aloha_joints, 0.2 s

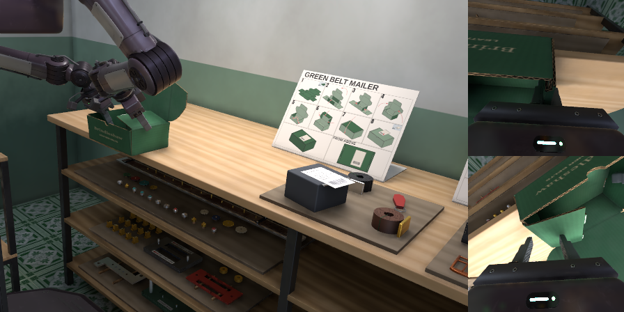R joints 21 42 -83 117 33 -65 78, 400 -71 904, 63 8 -77, 28 90 32, 55. L joints -9 31 -37 108 5 -61 43, 421 147 838, 47 0 -88, -1 100 0, 9. Torso joints 853. Base. Camera -455 -1148 1282, 73 60 -33, 65 -75 8
[-0.152, 0.539, -0.645, 1.885, 0.080, -1.072, 0.749, 0.08, 0.365, 0.741, -1.449, 2.050, 0.577, -1.142, 1.360, 0.50, 0.853, 0.000, 0.000, 0.000]

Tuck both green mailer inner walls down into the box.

[-0.157, 0.531, -0.631, 1.882, 0.057, -1.069, 0.751, 0.01, 0.292, 0.659, -1.254, 1.954, 0.236, -1.214, 1.321, 0.50, 0.853, 0.000, 0.000, 0.000]
